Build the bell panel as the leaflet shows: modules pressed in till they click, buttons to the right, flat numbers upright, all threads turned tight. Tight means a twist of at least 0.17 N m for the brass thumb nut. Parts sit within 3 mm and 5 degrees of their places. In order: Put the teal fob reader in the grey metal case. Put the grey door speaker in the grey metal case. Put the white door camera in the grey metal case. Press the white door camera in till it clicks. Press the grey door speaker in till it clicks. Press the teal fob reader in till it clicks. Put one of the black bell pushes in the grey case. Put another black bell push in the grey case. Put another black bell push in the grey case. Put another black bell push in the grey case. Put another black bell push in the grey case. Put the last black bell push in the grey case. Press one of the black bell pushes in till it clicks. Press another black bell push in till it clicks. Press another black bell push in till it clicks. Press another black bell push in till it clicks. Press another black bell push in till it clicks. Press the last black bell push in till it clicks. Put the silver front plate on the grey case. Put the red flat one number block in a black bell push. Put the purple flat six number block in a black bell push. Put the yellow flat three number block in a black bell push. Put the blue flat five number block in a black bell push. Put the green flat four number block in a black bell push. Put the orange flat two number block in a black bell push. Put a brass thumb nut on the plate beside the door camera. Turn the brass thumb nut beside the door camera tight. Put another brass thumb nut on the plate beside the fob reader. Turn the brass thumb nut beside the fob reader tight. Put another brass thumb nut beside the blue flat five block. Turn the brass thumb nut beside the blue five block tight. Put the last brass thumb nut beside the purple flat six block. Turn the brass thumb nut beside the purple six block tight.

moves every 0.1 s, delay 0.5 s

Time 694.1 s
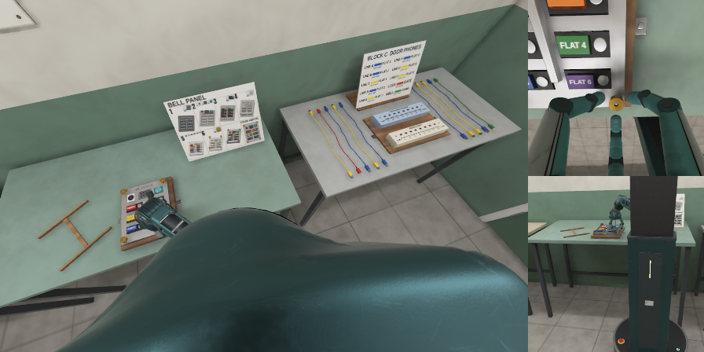C562 R399700299500600500598500479039t500472652i524514652m476514652e472644261 E483562

R460464526500470500500
R462466525499474500500
R470473520499481500500
R479480513500489500500
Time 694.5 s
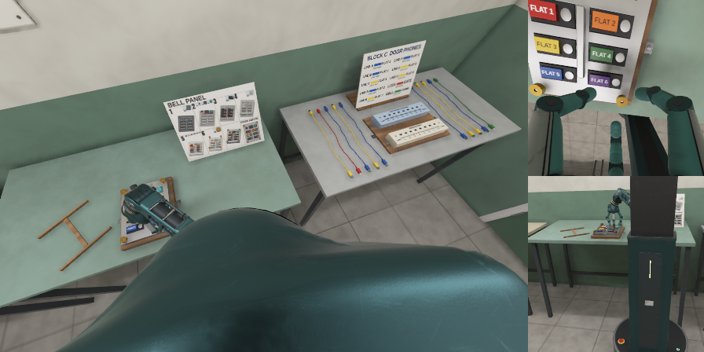C562 R392688304500600500600500501068t500458652i536521652m464521652e466640266 E483562

R490490506
R497496502500499501500
hold
hold
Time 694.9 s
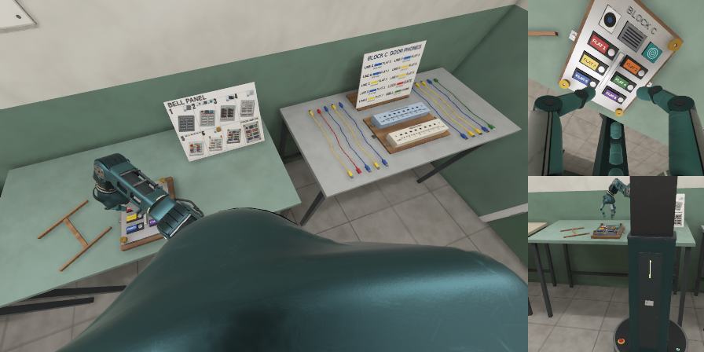C562 R376674314500600500591500541070t500457652i537522652m463522652e448624281 E483562

hold
hold
hold
hold
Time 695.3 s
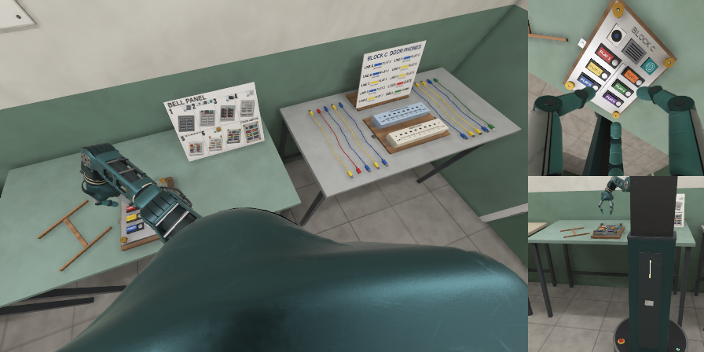C562 R372670316500600500588500547070t500457652i538522652m463522652e441615286 E483562

hold
hold
hold
hold
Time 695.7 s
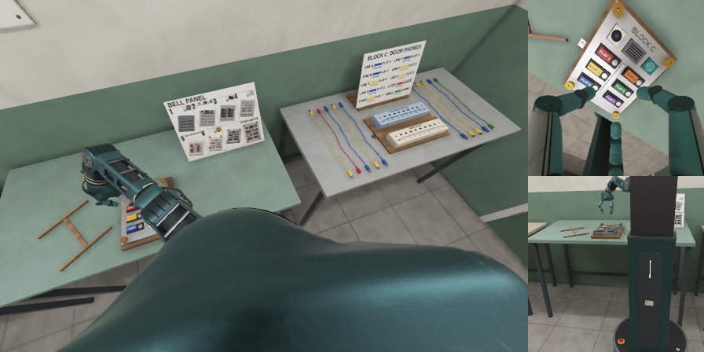C562 R372670316500600500589500546070t500457652i538522652m463522652e442615286 E483562

hold
hold
hold
hold
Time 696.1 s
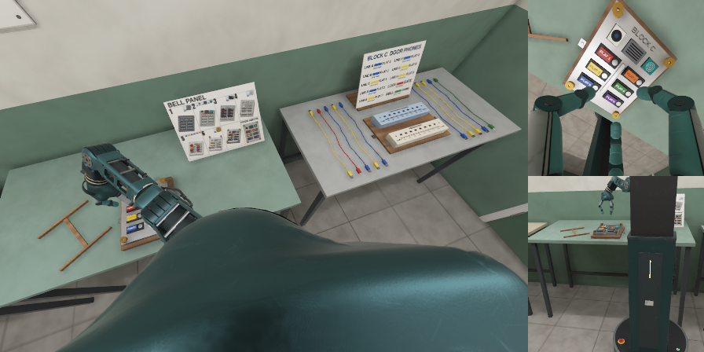C562 R372670316500600500589500546070t500457652i538522652m463522652e442615286 E483562

done
